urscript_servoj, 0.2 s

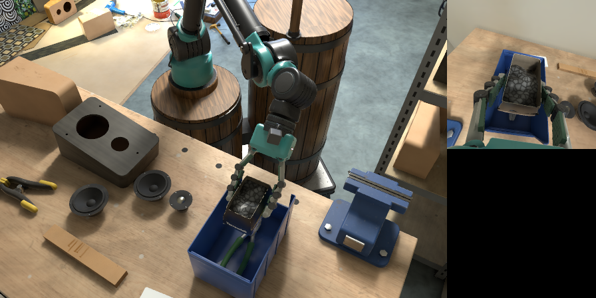R joints -102 27 108 135 -63 66, 208 772 172, 53 57 -63, 74 -68 0, 71. Camera 345 1204 857, -13 -65 -75, -97 23 -3
servoj([-1.7737, 0.4708, 1.8867, 2.3524, -1.0966, 1.1479])
rq_move(99)

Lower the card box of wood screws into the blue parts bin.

servoj([-1.7605, 0.4995, 1.9437, 2.3582, -1.0729, 1.1296])
rq_move(103)
